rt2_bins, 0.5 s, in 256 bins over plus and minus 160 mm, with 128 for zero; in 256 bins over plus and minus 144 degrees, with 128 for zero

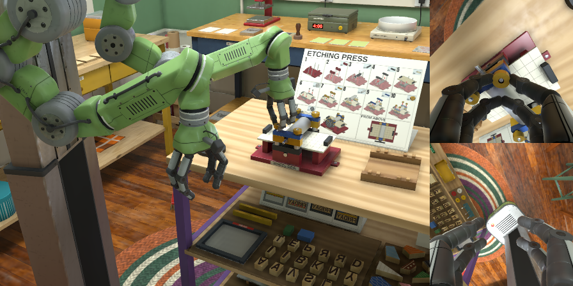R 342 -192 196, 0 0 -100, -65 -76 0, 48, tips 18 -32 146, 18 32 147, -18 32 146, -18 -32 147. L 473 304 138, 10 6 -99, -54 84 -1, 18, tips 18 16 147, 18 -18 146, -18 -4 143, -18 6 143. Base. Camera 594 -1029 715, -22 87 -43, 97 23 -4

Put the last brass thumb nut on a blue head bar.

0 128 128 128 128 128 128 158 128 128 128 128 128 128 128 128 128 128 128 128 128 114 128 128 128 74 249 128 128 128 128 128 128 128 128 128 128 128 128 128 128 128
